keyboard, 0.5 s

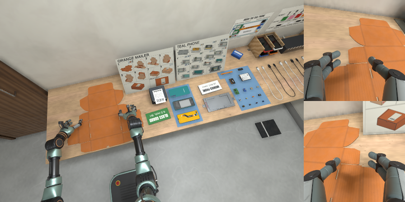R -217 1017 373, -38 66 65, 91 14 38, 66, tips 0 -42 146, 12 41 147, -12 41 147. L -578 1019 283, 2 66 76, 99 -14 9, 66, tips 0 42 145, 12 -41 147, -12 -41 147. Base. Camera 1094, -3 92 39, 100 3 0

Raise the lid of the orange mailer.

R> a1 f44 w7 L> a2 f43 w6
